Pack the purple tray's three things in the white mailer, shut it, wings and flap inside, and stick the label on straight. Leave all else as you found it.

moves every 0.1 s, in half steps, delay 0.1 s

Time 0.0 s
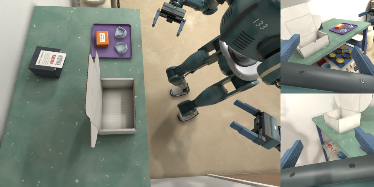C569 R540650381466506406406494534110e619681462 L587629282417507555552543574110e685667285

hold
R500494500 L500494500
R500482500e500482500 L500482500e500482500
R500466500e502464500 L500466500e500464502
R500454500e500456500 L500454500e500456500
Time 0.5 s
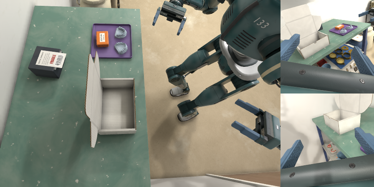C569 R540647381466506406406494534110e619680462 L587625282417507555552543574110e685666284

R500448500e494458501 L500448500e499454494
R500452500e496458502 L500452500e500456496
R500458500e500458500 L500458500e500458500
R500460500e502458500 L500460500e500460502
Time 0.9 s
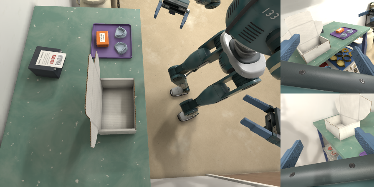C569 R540636381466506406406494534110e618670462 L587615282417507555552543574110e685656283

R500466500e506458499 L500466500e501462506
R500480500e510468497 L500480500e501472510
hold
hold
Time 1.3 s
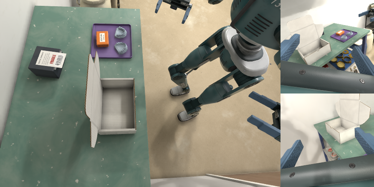C569 R540630381466506406406494534110e619662462 L587609282417507555552543574110e685648285

hold
hold
hold
B504501500
B516505501
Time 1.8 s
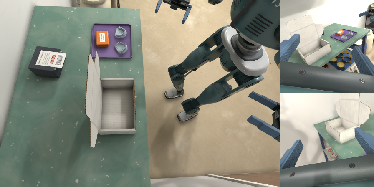C569 R540630381466506406406494534110e619661462 L587609282417507555552543574110e685648285

B531509502
B543513503
B548515503
B546514502
